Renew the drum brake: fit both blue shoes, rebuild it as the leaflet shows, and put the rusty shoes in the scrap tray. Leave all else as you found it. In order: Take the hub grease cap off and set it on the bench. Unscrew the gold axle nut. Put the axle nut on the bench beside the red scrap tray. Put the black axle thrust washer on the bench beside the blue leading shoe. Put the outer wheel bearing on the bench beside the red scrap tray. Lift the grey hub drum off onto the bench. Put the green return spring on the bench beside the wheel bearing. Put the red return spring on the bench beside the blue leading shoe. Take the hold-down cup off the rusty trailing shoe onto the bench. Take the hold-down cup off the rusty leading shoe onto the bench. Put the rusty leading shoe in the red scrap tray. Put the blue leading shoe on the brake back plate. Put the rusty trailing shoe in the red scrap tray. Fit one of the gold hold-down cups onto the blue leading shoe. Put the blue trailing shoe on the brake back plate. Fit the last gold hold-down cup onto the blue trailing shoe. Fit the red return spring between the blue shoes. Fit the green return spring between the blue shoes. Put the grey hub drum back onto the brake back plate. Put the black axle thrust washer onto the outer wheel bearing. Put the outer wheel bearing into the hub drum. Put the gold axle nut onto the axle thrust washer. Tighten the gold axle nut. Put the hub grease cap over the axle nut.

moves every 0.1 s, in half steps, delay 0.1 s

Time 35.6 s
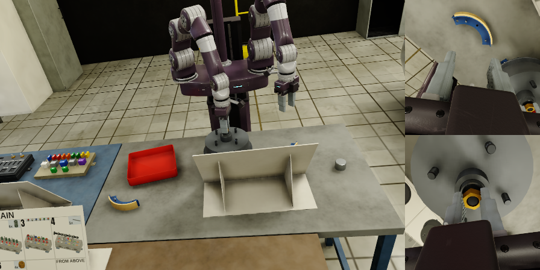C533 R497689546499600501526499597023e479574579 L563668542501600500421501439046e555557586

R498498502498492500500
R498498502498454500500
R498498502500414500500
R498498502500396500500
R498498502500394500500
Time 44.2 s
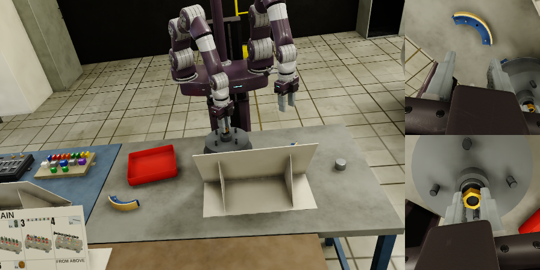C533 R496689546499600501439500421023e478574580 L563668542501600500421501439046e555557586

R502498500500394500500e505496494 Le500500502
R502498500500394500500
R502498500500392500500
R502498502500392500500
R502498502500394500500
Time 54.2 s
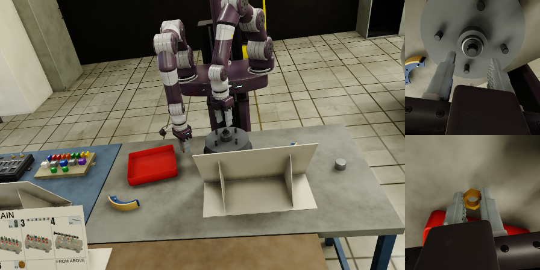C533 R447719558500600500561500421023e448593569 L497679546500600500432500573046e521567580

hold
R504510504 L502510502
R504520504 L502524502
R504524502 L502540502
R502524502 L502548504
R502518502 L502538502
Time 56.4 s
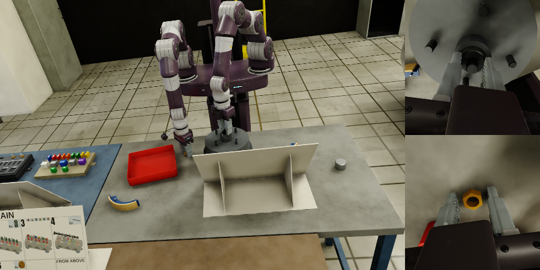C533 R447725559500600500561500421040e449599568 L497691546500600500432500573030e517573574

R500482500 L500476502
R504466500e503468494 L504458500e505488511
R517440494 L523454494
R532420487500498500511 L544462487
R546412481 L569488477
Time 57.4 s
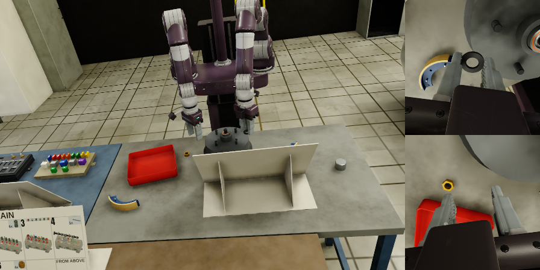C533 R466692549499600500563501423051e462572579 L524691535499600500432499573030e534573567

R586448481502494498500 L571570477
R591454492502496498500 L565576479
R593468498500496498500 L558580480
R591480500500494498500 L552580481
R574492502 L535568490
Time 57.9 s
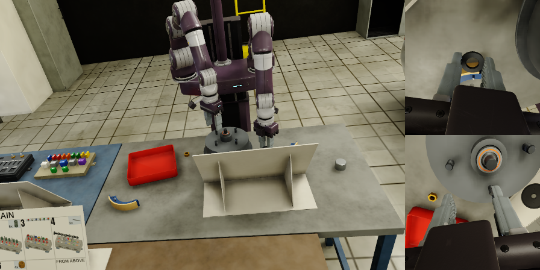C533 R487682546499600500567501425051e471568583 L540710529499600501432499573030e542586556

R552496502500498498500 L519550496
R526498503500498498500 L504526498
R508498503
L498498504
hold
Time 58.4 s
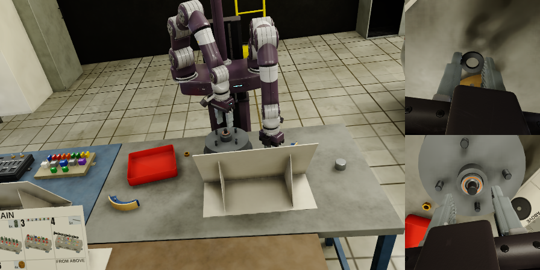C533 R497682546499600500568501427051e477569583 L543719528500600500432500573030e545596551

hold
hold
R498498502 L498498500
R496500502 L496498500
hold
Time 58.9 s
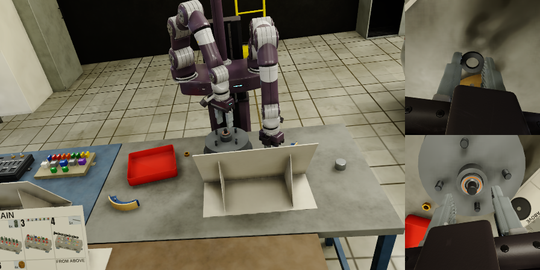C533 R497682546499600500568501427051e477569583 L543719528500600500432500573030e545596551

hold
hold
R500510502e500514500 L502510502
R498524502 L502520504
R498538502 L500524504
R498544502 L500522502
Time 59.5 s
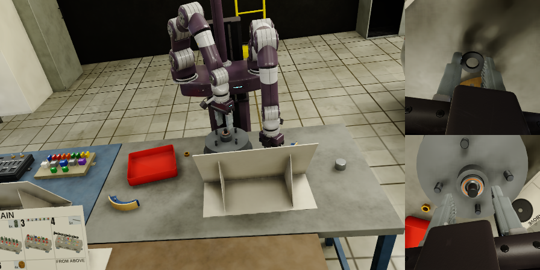C533 R497685546499600501568501427051e477572583 L543721528500600500432500573030e545598551

R498538502 L500520502
R498522502 L500512502
R498510504
hold
hold
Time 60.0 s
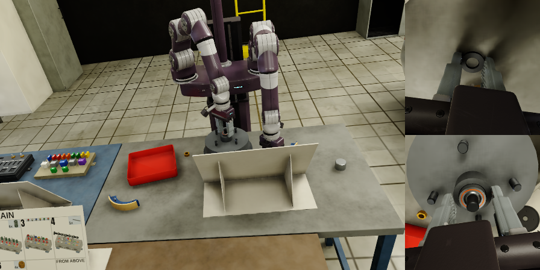C533 R496693546499600501568501427051e479577579 L543726528500600499432500573030e545602550

R500498500500500500460
R500498502500500500460
R500498502500500500460
hold
hold
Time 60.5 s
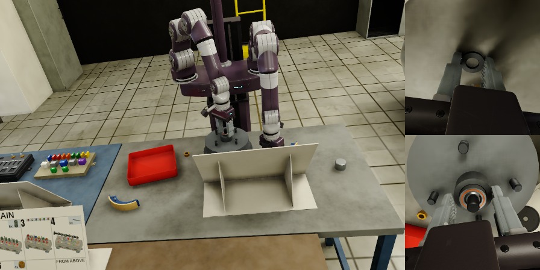C533 R496693546499600501568501427051e479577579 L543726528500600500432500573030e545602550

hold
R500498502500500500466
hold
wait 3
L500498504500500500516
hold
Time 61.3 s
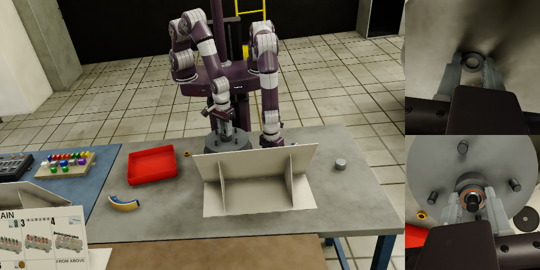C533 R496693545499600501568501427034e479577579 L543726528500600500432500573030e545602550

hold
hold
R498496502 L498496502
R498484502 L498488502
R498468504 L498474502
R500456504 L491454509
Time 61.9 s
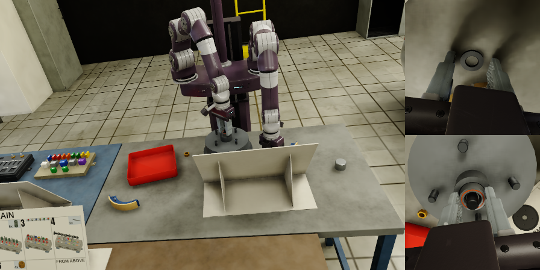C533 R496691545499600501568501427034e479576579 L543724528500600500432500573046e545601550

R496450502 L482436516500500500490
R483450494 L474430521
R465460486 L467428525
R441490472 L463430528
R422520462 L463432530
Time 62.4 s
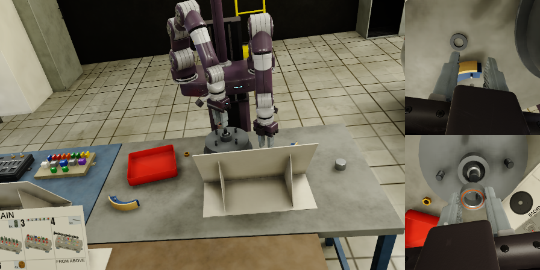C533 R491680543500600501568501427034e474569584 L537707533500600499432501573036e542586558

R416538459 L460436532
R416548459 L456438536
R419556463 L449448541
R425564466 L445456544502502500500
R431570467496500502500 L443464548
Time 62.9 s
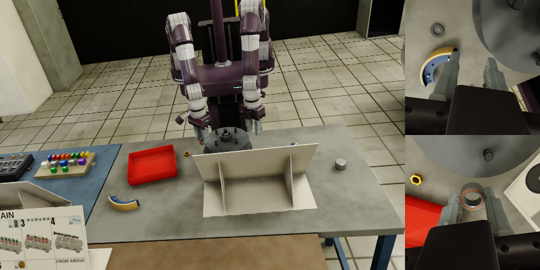C533 R470692532500600502568501427034e464577573 L526691542500600499432501573036e536572571

R435574469 L441470548
R439578471 L441474548
R444576474 L443476546
R462564482 L456482538
R481548492 L471488525
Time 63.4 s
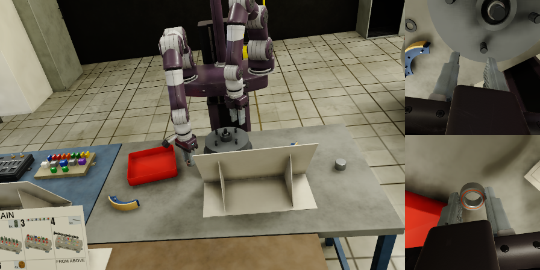C533 R453714524500600501568501427034e454596559 L509684554501600499433501574036e527565584

R494526499 L489494513
hold
hold
hold
R502516500
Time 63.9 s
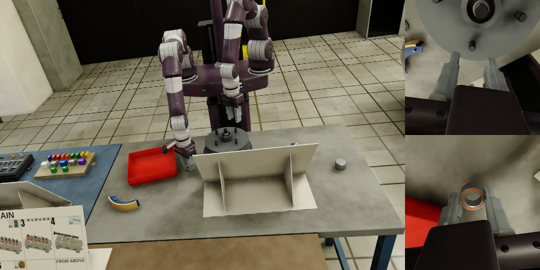C533 R452717523500600500568500427034e453599557 L508683556500600500433500574036e527565585

R502532500
R502530500
R502520502500500500517
hold
hold
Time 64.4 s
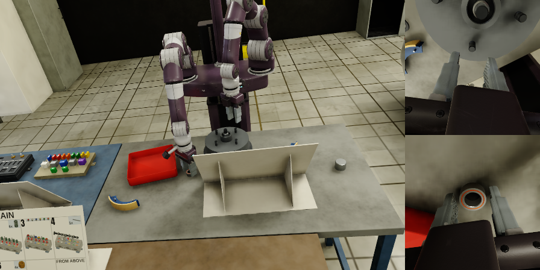C533 R452724523500600501568501427051e453605555 L508683556500600500433500574036e527565585

hold
R500500502
hold
hold
hold
hold
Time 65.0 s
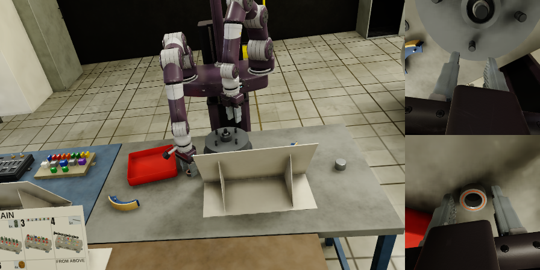C533 R452724523500600501568501427051e453605555 L508683556500600500433500574036e527565585

hold
R502498502
hold
R502496502
hold
R502498502
hold
R502488502
R502470502
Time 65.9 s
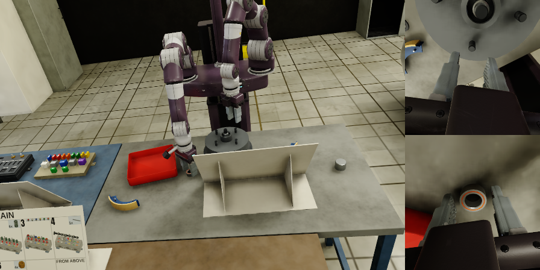C533 R453724523500600501568501427051e453604555 L508683556500600500433500574036e527565585

R515446506
R535426514
R550418521500500500485
R562420525
R568424525
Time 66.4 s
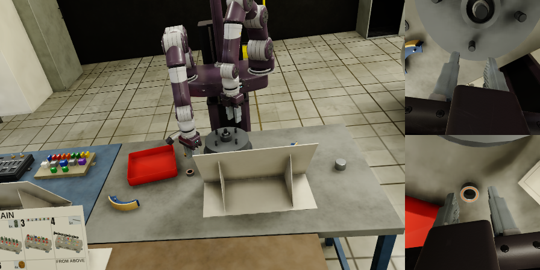C533 R460707526499600500568500427036e458591561 L508683556500600500433500574036e527565585

R571426528
R573430528
R575432528
R567442527
R552456522
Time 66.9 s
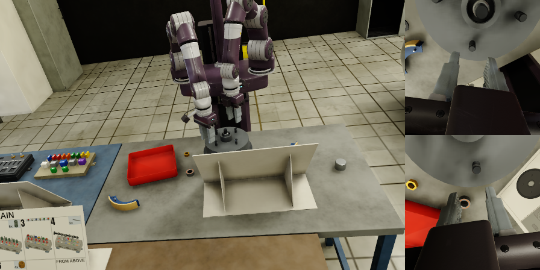C533 R479688533499600499568500427036e468577573 L508683556500600500433500574036e527565584

R531474513
R513488505
hold
hold
hold
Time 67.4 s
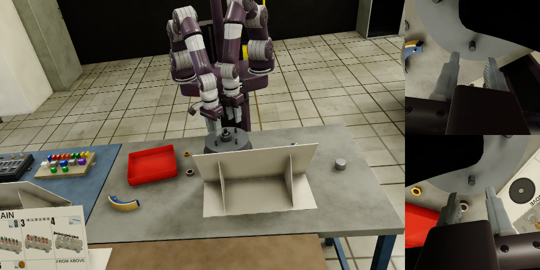C533 R485684535499600500568501427036e471573578 L508683556500600500433500574036e527565584

R502514504500502500500 L500514504
R502534504 L500534502500502500500
R500556502 L500554500
R498566500500500498500 L500566500
R500554500 L500554502
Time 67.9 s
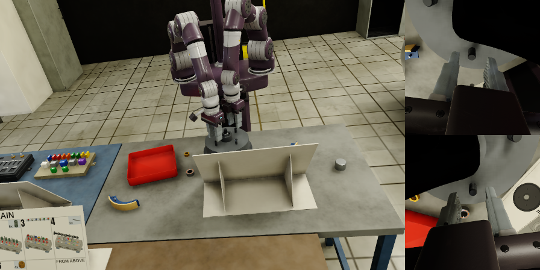C533 R485693535499600501567501426036e472577574 L508692556500600500433500574036e524569580

R500532502 L500532502
R500512504 L502512504
hold
hold
R500498500500500500464 L500500502500500500464
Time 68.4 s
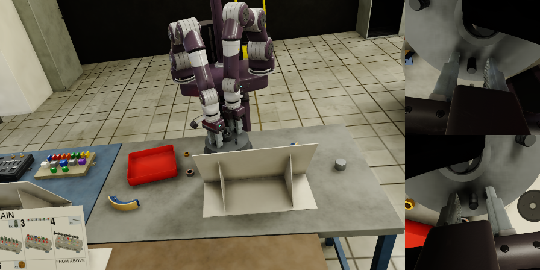C533 R485699535500600501567500426036e473583570 L508699556500600500433500574036e521575575

hold
hold
hold
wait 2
R500488504 L498488502
R500476504 L498476502
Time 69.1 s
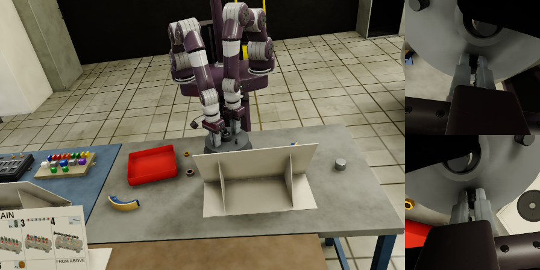C533 R485699535500600501567501426011e473583570 L508699556500600500433500575011e521575575

R500456502 L498456500
R502440504 L498440502498500502500
R502434504 L498434502
R502428502 L498426502
R500428502 L498426502
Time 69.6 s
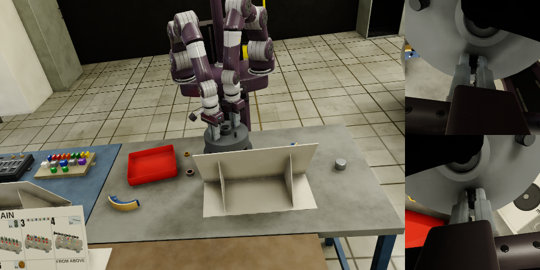C533 R485689535500600501567501426011e472577575 L508688556500600500433500575011e524569581

R502432502 L498430502
R502432504 L498430502
R502428502 L498428500
R502442502 L498440500
R502460502 L498458502
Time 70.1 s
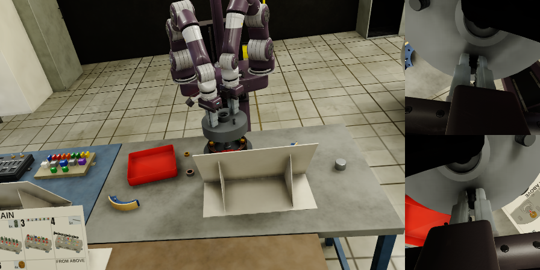C533 R485672535500600501567501426011e469568583 L508672556500600501433500575011e531560591

R502476502
L496484500
hold
hold
B500501500
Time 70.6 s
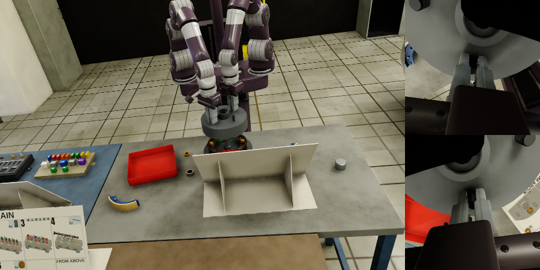C533 R485670535500600501568501426011e468566584 L508669556500600500433500574011e532558593

B502508500
B506522500
B510536501
B512547501
B514554501
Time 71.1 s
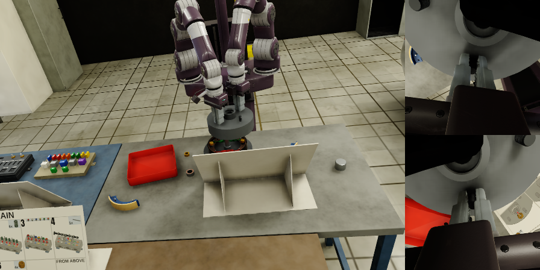C533 R495670532500600501568501426011e477566581 L518669553501600500433500575011e541558590

B514554501
B512548501
B510539501
L485486506 B507525500
B503510500
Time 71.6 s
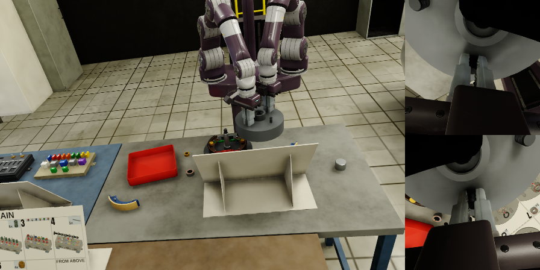C533 R522670523499600501568501427011e503566573 L546669544500600500433499574011e567558583

hold
hold
hold
hold
hold
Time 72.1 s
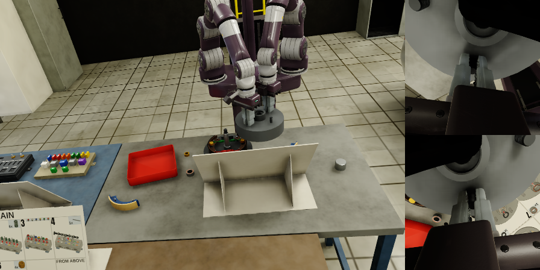C533 R521670523500600501568501426011e505566572 L545669544500600500433500574011e569558582

hold
hold
R497488506
hold
R504490504 L504488504500500500500
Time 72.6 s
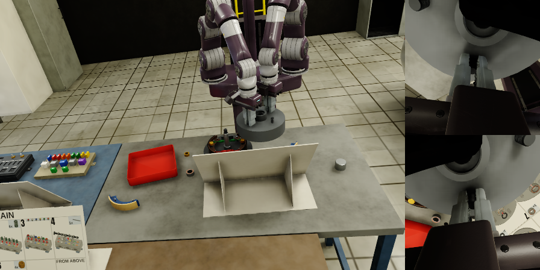C533 R522670523500600501568501426011e505566572 L545669544500600500433500574011e569558582

R513494505 L513492507
R527498509 L527498511
R549506515 L548506517
R570516522 L570514522
R588522527 L588522527
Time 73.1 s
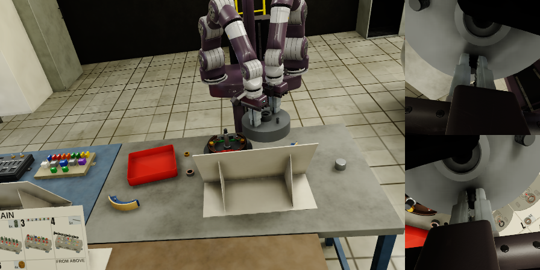C533 R530673525500600501568501426011e508567572 L553672546500600500433500574011e571558582

R595526530500504500500 L598526528500504498500
R595526534500512500500 L602526525500512498500
R589526536500518500500 L598524521500518498500
R575520534500522500500 L587520515500522498500
R561516533500526500500 L573516512500524498500
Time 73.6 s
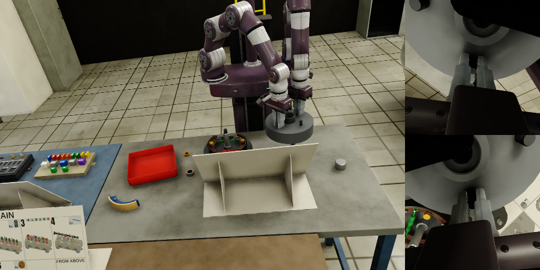C533 R554683532499600501560501420011e523575571 L580682551500600500441500581011e581560578

R549510531500526498500 L561512509500526498500
R543508531500526498500 L556508506500526498500
R543506531500526498500 L554508504500526500500
R543506531500526500500 L552508504500526500500
R545506529500524500500 L552508504500526498500
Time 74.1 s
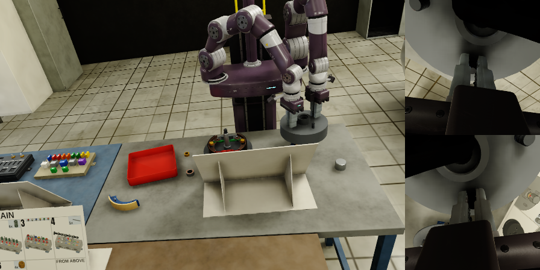C533 R568689540499600500538501407011e533580573 L597688551500600500463500593011e592564573

R545508529500524498500 L550508503500526498500
R545508531500526498500 L548510503500526500500
R545510531500526498500 L546512503500526500500
R545512529500526498500 L546514503498526500500
R545516529500524498500 L544518503500526500500
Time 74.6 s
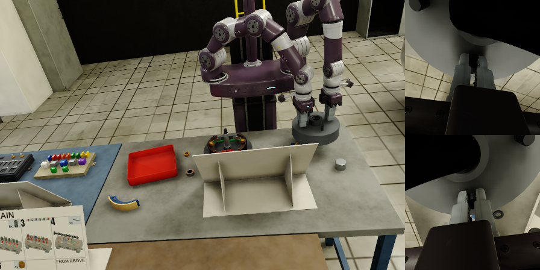C533 R581695547498600500514500401011e541586575 L612694551500600500487500599011e603569568

R545522529502524498500 L542524502500526500500
R541530527500522498500 L538532504500524500500
R528536519500514498500 L524538505498516500500
R513536511500508498500 L508538505500508500500
R503526506 L498528504
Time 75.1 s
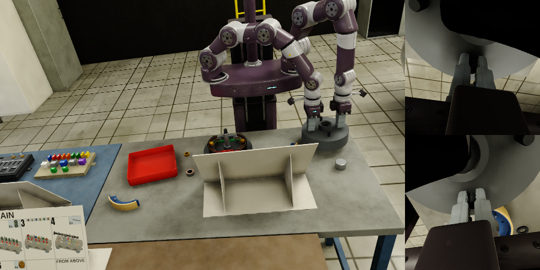C533 R591708552498600500495500400011e551599577 L623707551500600500506500600011e615581562

R498514504 L493516505
R498506504 L491508507
R497512506500500498525 L493516507500500500525
hold
R498498502500500500500 L498500502500500500500
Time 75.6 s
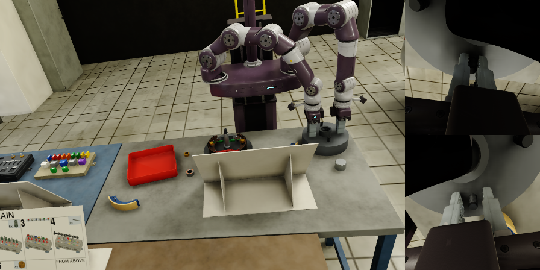C533 R592712553500600500494500400036e552602576 L623711551501600500507500600028e616585561

hold
R498498500
L498498504500500500474
hold
hold
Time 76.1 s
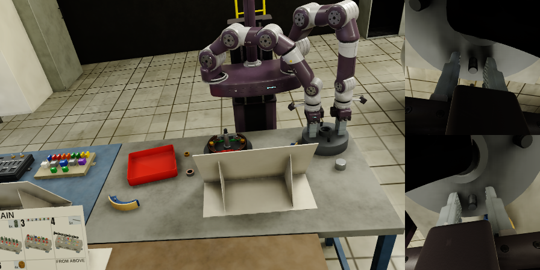C533 R592712552500600500494500400036e552602576 L623712550500600500507500600011e617586560

R498474504 L498478502
R494452501500502500500 L498458502
R478442502500510500500 L498442502
R456442501500522500500 L496446504
R428450498500540500500 L494464503
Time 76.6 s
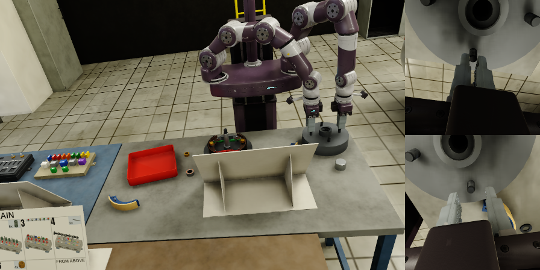C533 R589703552500600500489500401036e549595577 L624704550501600500507500600010e615580563

R404462496500554502500
R392468493502560502500
R388472492502560502500
R386474494502562502500
R386474496502562502500
